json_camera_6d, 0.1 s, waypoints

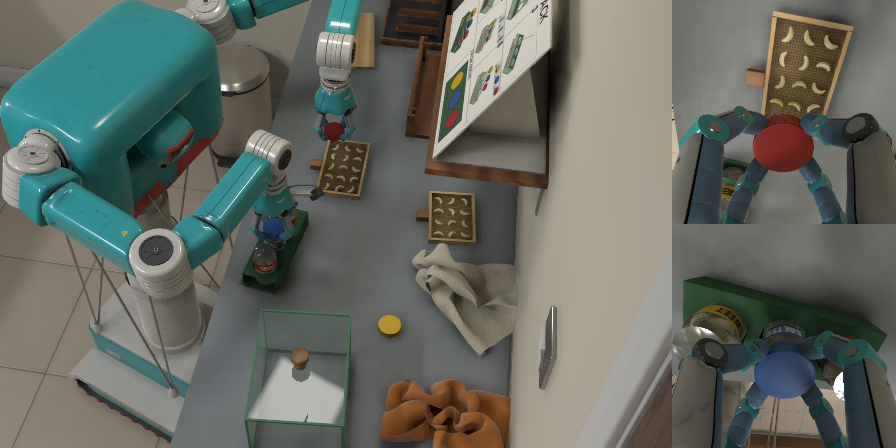R -124 6 1732, -1 64 77, -74 51 -43, 37, tips 0 -24 122, 26 0 122, 0 26 123, -26 0 122. L -3 -203 1844, -1 64 77, 71 -53 46, 39, tips 0 26 123, 26 0 122, 0 -26 122, -25 0 123. Base. Camera 1419, 0 -64 -76
{"right": {"position": [-0.124, 0.006, 1.732], "rotation": [0.667, 0.574, -0.475, -0.745, 0.509, -0.432], "gripper": 0.037, "thumb": [0.000, -0.024, 0.122], "index": [0.026, 0.000, 0.122], "middle": [0.000, 0.026, 0.123], "ring": [-0.026, 0.000, 0.122]}, "left": {"position": [-0.003, -0.203, 1.844], "rotation": [-0.705, -0.549, 0.449, 0.709, -0.534, 0.461], "gripper": 0.039, "thumb": [0.000, 0.026, 0.123], "index": [0.026, 0.000, 0.122], "middle": [0.000, -0.026, 0.122], "ring": [-0.025, 0.000, 0.123]}, "base": [0.000, 0.000, 0.000]}

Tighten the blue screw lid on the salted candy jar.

{"right": {"position": [-0.125, 0.009, 1.734], "rotation": [0.663, 0.576, -0.478, -0.749, 0.506, -0.429], "gripper": 0.023, "thumb": [0.000, 0.002, 0.107], "index": [-0.010, 0.000, 0.099], "middle": [0.000, -0.011, 0.099], "ring": [0.010, 0.000, 0.100]}, "left": {"position": [-0.003, -0.203, 1.844], "rotation": [-0.705, -0.549, 0.449, 0.709, -0.534, 0.461], "gripper": 0.024, "thumb": [0.001, 0.009, 0.116], "index": [0.001, 0.000, 0.110], "middle": [0.006, -0.003, 0.112], "ring": [-0.006, 0.000, 0.114]}, "base": [0.000, 0.000, -0.001]}
